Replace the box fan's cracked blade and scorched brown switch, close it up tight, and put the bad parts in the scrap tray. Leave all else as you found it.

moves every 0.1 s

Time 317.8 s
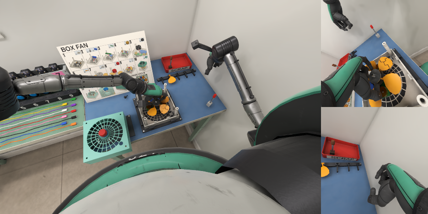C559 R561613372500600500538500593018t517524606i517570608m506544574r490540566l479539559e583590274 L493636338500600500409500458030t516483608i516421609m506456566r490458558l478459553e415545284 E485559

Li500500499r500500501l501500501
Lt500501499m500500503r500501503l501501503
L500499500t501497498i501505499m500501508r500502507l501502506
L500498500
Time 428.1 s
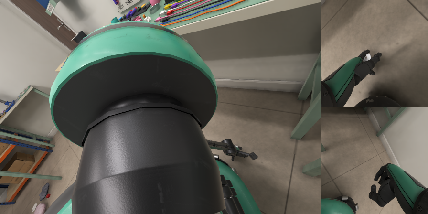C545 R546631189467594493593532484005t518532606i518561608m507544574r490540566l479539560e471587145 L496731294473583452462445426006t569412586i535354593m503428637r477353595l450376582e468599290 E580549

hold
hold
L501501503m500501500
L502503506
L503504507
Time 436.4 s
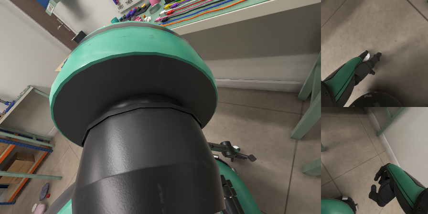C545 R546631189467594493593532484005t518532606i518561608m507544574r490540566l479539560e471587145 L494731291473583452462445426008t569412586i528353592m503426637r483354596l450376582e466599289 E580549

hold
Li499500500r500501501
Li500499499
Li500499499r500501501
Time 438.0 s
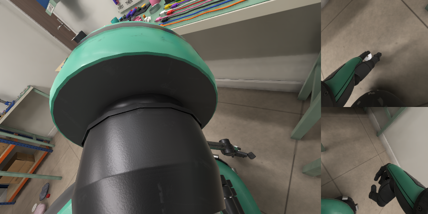C545 R546631189467594493593532484005t518532606i518561608m507544574r490540566l479539560e471587145 L495726292474583451462444426027t569412586i533356596m504385631r478354596l451378584e459597290 E580549

hold
hold
Lm501492491
hold
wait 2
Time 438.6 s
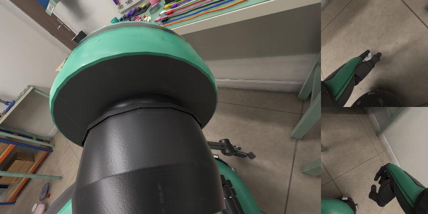C545 R546631189467594493593532484005t518532606i518561608m507544574r490540566l479539560e471587145 L495726292474583451462444426048t569412586i534354593m506344599r477352594l451376582e459597290 E580549

Lm499504504
hold
Lm499502502
Lm499498497
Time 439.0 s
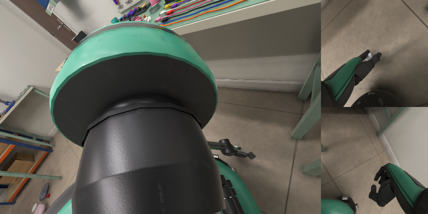C545 R546631189467594493593532484005t518532606i518561608m507544574r490540566l479539560e471587145 L495726292474583451462444426045t569412586i534354593m504350607r477352594l451376582e459597290 E580549

hold
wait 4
L501503500
L502506499
L502507499
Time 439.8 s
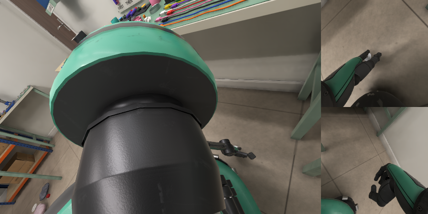C545 R546631189467594493593532484005t518532606i518561608m507544574r490540566l479539560e471587145 L495728292474583451462444426045t569412586i534354593m504350607r477352594l451376582e462598290 E580549

L501506500
L500504500
L500503500
L500503500
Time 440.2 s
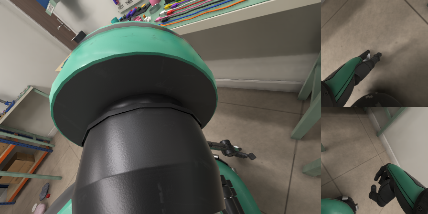C545 R546631189467594493593532484005t518532606i518561608m507544574r490540566l479539560e471587145 L495730292474583451462444426045t569412586i534354593m504350607r477352594l451376582e465598290 E580549

Lm500494493
L500502500
hold
hold
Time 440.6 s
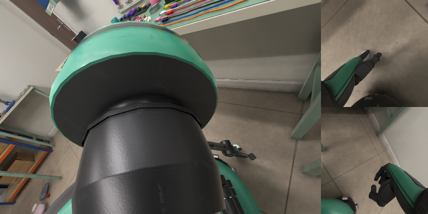C545 R546631189467594493593532484005t518532606i518561608m507544574r490540566l479539560e471587145 L495731292475583451462445426048t569412586i534354593m504345600r477352594l451376582e467599289 E580549

hold
hold
L499500499500501500500
B502498500
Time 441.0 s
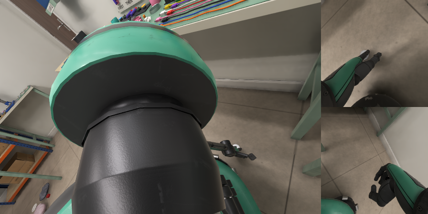C545 R546631189467594493593532484005t518532606i518561608m507544574r490540566l479539560e471587145 L495731292474584451461445426048t569412586i534354593m504344599r477352594l451376582e467599289 E580549

Lm500500499 B506491498
Lm500499498 B513481497
L500499500m501498497 B521471495
B527462494
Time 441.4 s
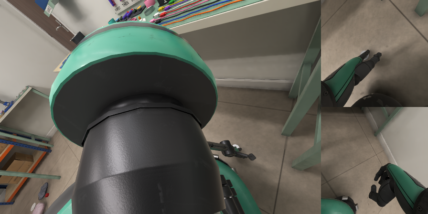C545 R546631189467594493593532484005t518532606i518561608m507544574r490540566l479539560e470587147 L496731292474584451461445426048t569412586i534354593m504345600r477352594l451376582e465599291 E580549

B531455492
Lm500497496 B534450492
Lm500497495 B537448491
B538447491
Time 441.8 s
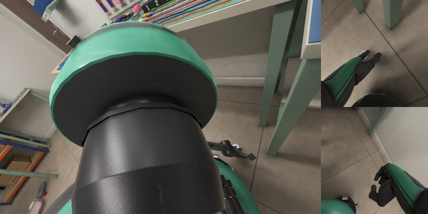C545 R546631189467594493593532484005t518532606i518561608m507544574r490540566l479539560e469587148 L495731292474583451461445426049t569412586i534354593m504343597r477352594l451376582e463599292 E580549

B537447491
B535450491
Lm500497495 B531455492
Lm500496494 B526462493
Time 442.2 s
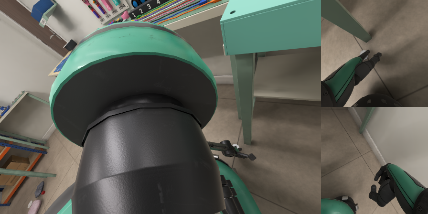C545 R546631189467594494593532484005t518532606i518561608m507544574r490540566l479539560e469587147 L495731292474583451461445426049t569412586i534354593m504343598r477352594l451376582e464598291 E580549

B521470495
B515479497
B508489498
hold
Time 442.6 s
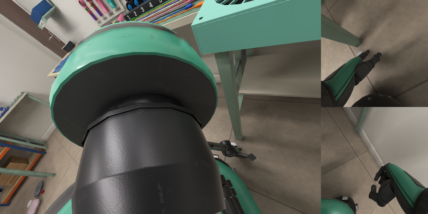C545 R545631189467594494593532484005t518532606i518561608m507544574r490540566l479539560e470587146 L495730292474583451461445426050t569412586i534354593m504341595r477352594l451376582e466599290 E580549

hold
L500500500
hold
Lm500498497
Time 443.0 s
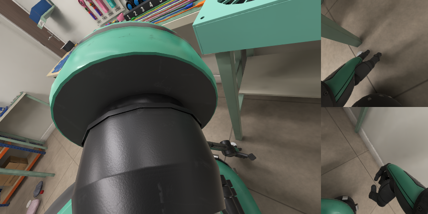C545 R546631189467594493593532484005t518532606i518561608m507544574r490540566l479539560e471587146 L495731292474583451461445426050t569412586i534354593m504341594r477352594l451376582e466599290 E580549

Lm500497496
hold
hold
L497499502
L494498504
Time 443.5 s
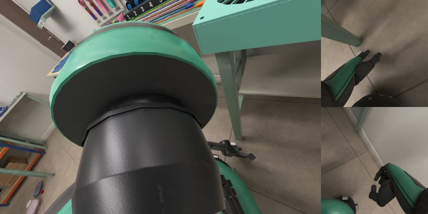C545 R546631189467594493593532484005t518532606i518561608m507544574r490540566l479539560e471587145 L494730293474583451461445426051t569412586i534354593m504339592r477352594l451376582e466598290 E580549

L492499505
L494500505
L496502504
L498503502
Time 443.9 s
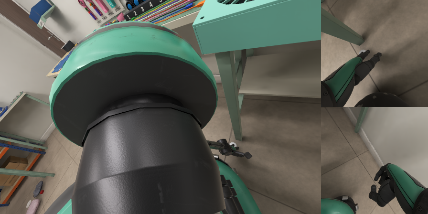C545 R546631189467594493593532484005t518532606i518561608m507544574r490540566l479539560e471587145 L492731294474583451461445426051t569412586i534354593m504339592r477352594l451376582e465598291 E580549

L500503500
L501502500m500498497
L504502500
L508501499
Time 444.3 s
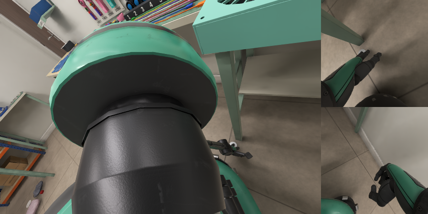C545 R546631189467594493593532484005t518532606i518561608m507544574r490540566l479539560e471587145 L493732295474584452461445426052t569412586i534354593m503337589r477352594l451376582e468599291 E580549

L510500499
L511500500
L511500501499500500500
L510499500
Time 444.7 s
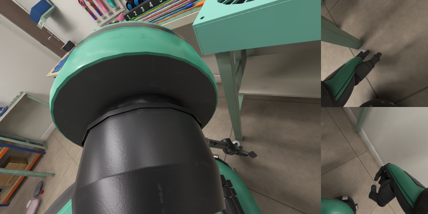C545 R546631189467594493593532484005t518532606i518561608m507544574r490540566l479539560e471587145 L497732295475584452461445426052t569412586i534354593m503337588r477352594l451376582e471599291 E580549

L507499500
L505500501
hold
L500500500
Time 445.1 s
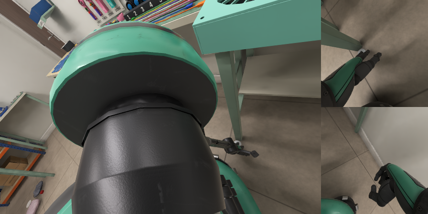C545 R546631189467594493593532484005t518532606i518561608m507544574r490540566l479539560e471587145 L499732295475584451461445426052t569412586i534354593m503337588r477352594l451376582e473599291 E580549

hold
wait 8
L500497499
L499494499
L498492498m501500500
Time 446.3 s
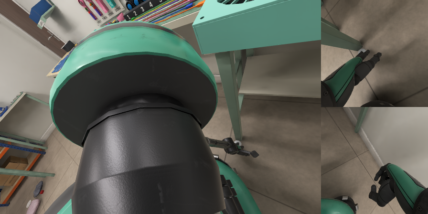C545 R546631189467594493593532484005t518532606i518561608m507544574r490540566l479539560e471587145 L499731295474584451461445426052t569412586i534354593m504337589r477352594l451376582e470599291 E580549

L497492495m500500499
L496493493
L496495493
L498497495
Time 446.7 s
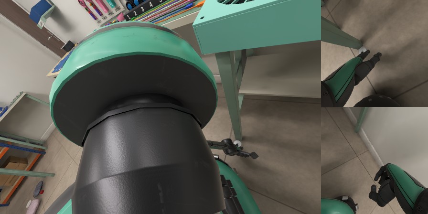C545 R546631189467594493593532484005t518532606i518561608m507544574r490540566l479539560e471587145 L498728292474583451461445426051t569412586i534354593m504339592r477352594l451376582e464598290 E580549

L499499498
hold
hold
Lm500508511
